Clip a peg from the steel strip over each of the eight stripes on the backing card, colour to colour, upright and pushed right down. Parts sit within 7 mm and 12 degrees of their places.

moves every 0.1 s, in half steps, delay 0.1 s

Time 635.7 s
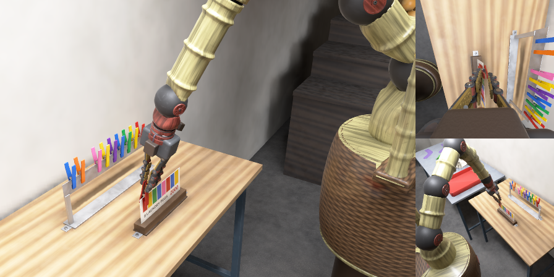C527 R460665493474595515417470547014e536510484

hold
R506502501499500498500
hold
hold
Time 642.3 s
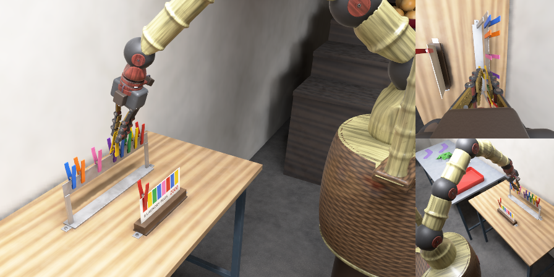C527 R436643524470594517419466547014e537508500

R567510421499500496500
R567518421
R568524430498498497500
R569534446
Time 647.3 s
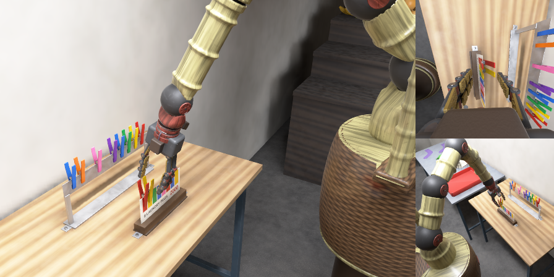C527 R462665498473595515417470547064e538509488

R504444507
R498440518
R486450536
R476468557
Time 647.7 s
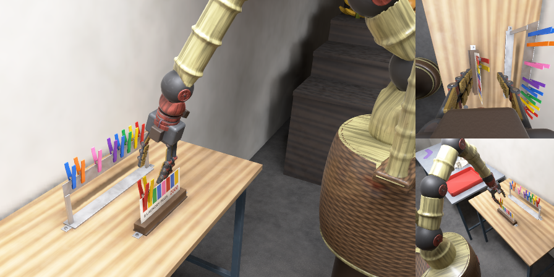C527 R462655500473595515417469547064e543503489

R469480579
R462484591501500502500
R463486595502500503500
R463486595
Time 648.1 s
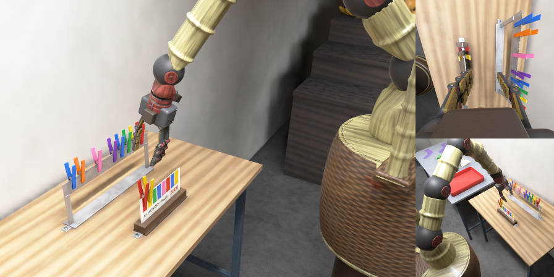C527 R455651516473595515417469547064e542503497

R462484593502500503500
R462484593
R462486593502502503500
R464488590
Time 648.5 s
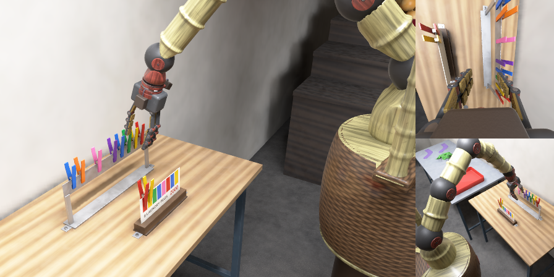C527 R446648536472595515418468547064e540508508

R469492579502500503500
R478504561
R486522541
R495536521
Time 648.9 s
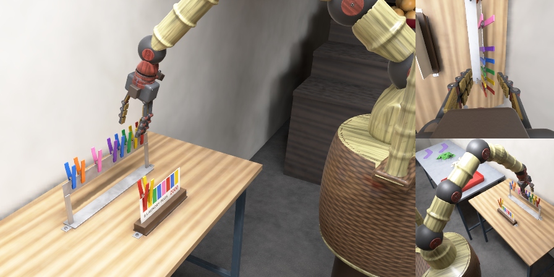C527 R439648553471594516418467547064e537514516

R500538507
R503526501
R502510499
R503498501
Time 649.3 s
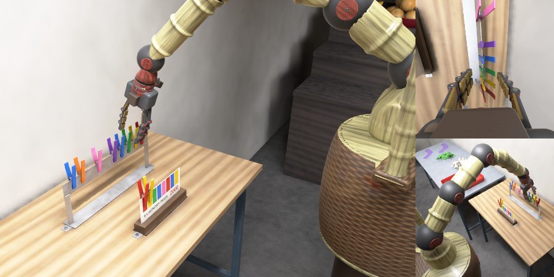C527 R438656556471594516418466547064e534520518

hold
hold
hold
R504496499500500500460
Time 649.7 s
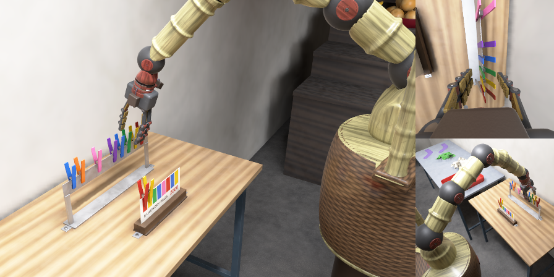C527 R438656556470594517418466547064e534520519

R504496499500500500460
R504496499501500502460
hold
R502496499500500500460
R503496501500500500460
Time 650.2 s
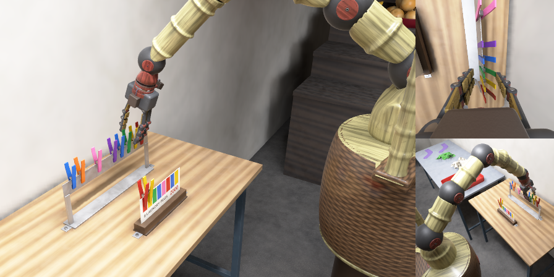C527 R438656556470594517419465547052e534520518

R504498499500500500460
R506500498500500500460
R506500498
hold
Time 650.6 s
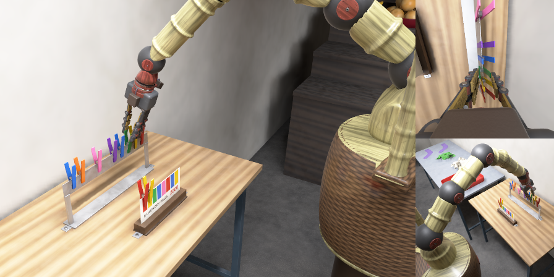C527 R438656555470594517419465547029e534520518

hold
hold
R503494501
R506482498
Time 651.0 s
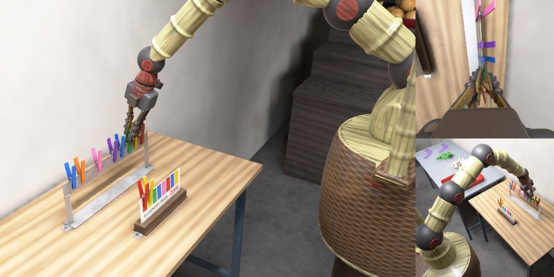C527 R438656556470594517419465547014e534520518

R511464498
R517444493500500500500
R524434489
R537444480
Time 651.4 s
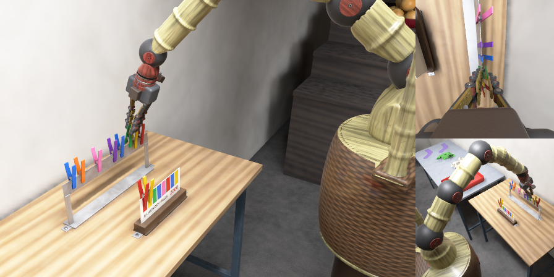C527 R440649555470594517419465547014e537515517

R551464468499500498500
R556486447
R550494427499500498500
R536502408498500497500
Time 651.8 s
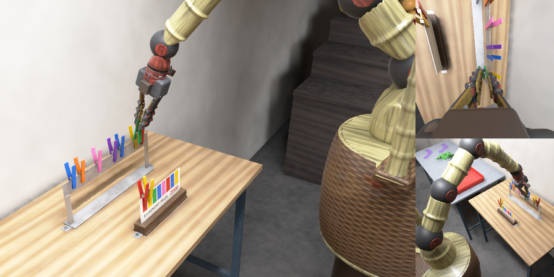C527 R449642546470594517419466547014e544505513

R521504396
R514506392
R516506392498500497500
R522508401
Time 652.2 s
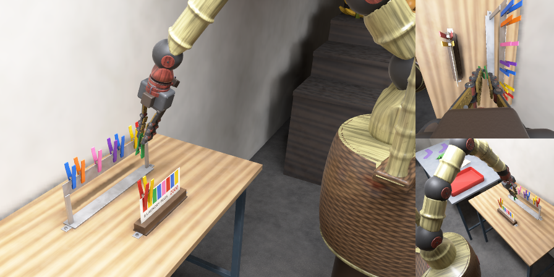C527 R454644524472594516418467547014e545501502

R530514412499500498500
R545528431499500498500
R556536450
R552534467
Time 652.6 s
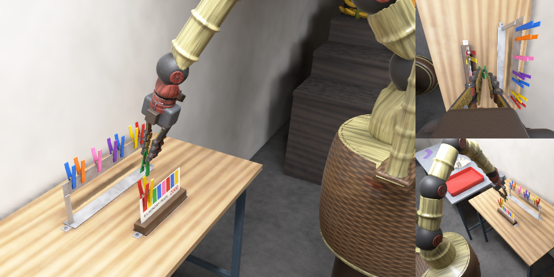C527 R460649506473595516418469547014e545500492

R541524479
R524510489499500498500
hold
hold
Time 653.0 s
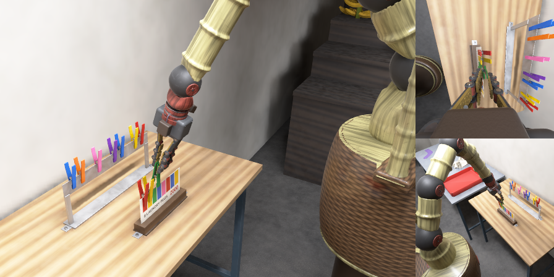C527 R467654502473595515417469547014e546501490

hold
hold
hold
R501510502
R498528504
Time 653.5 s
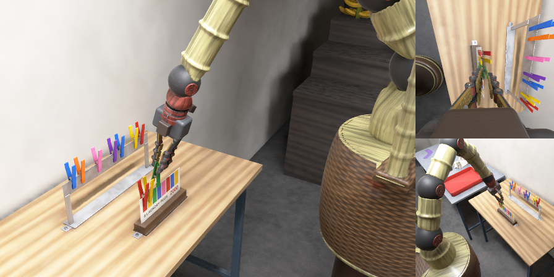C527 R467654502474595515417470547014e546501490

R496544505
R496546505
R498536504
R501522502
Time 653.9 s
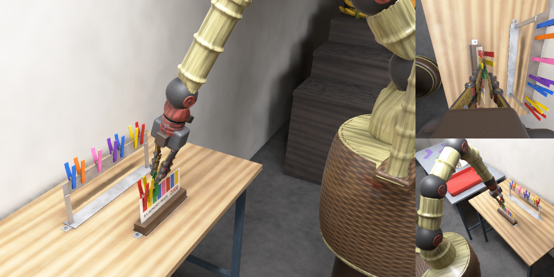C527 R466664503474595515417470547014e541507490

hold
hold
hold
R503504501
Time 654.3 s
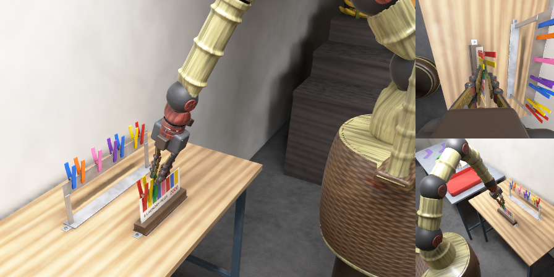C527 R465665503473595515418469547014e540509490

hold
R504496499500500500500
hold
hold
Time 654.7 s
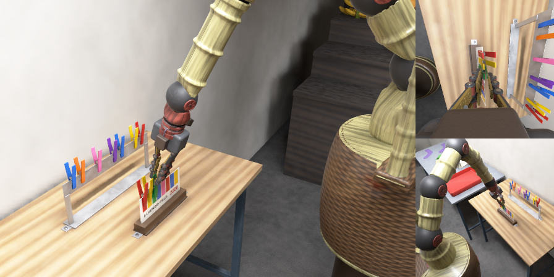C527 R465665503473595515417469547014e540509490

hold
R504498499
R504498499500500500540
R503498501500500500540
R503498501500500500540
R503498501500500500540
